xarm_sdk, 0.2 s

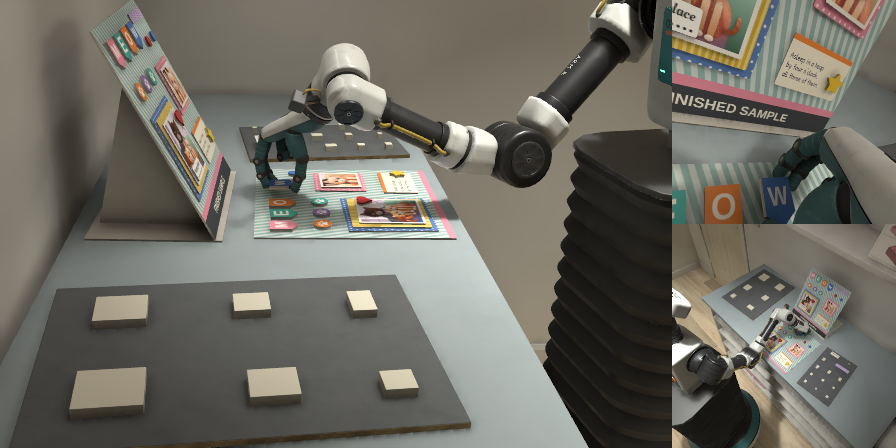R 617 -254 27, -1 0 -100, 70 -72 -1, 35, tips 15 22 124, 24 74 126, 6 71 125, -10 41 59, -21 41 53. Base. Camera 876 1026 506, -25 -89 -39, -97 25 4
arm.set_servo_cartesian([617.1, -253.5, 26.8, -179.7, 0.2, 44.1])
arm.set_gripper_position(312)
arm.move_thumb(14.6, 22.0, 124.0)
arm.move_index(24.1, 73.6, 125.7)
arm.move_middle(5.8, 70.8, 124.9)
arm.move_ring(-9.7, 41.4, 59.0)
arm.move_little(-21.3, 40.5, 53.1)
base.move(0.0, 0.0, 0.0)

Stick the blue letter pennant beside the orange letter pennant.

arm.set_servo_cartesian([616.8, -252.8, 18.5, -179.7, 0.2, 44.1])
arm.set_gripper_position(284)
arm.move_thumb(15.7, 23.0, 124.0)
arm.move_index(24.1, 72.1, 125.7)
arm.move_middle(5.9, 69.4, 124.5)
arm.move_ring(-9.8, 41.3, 59.1)
arm.move_little(-21.0, 40.5, 53.0)
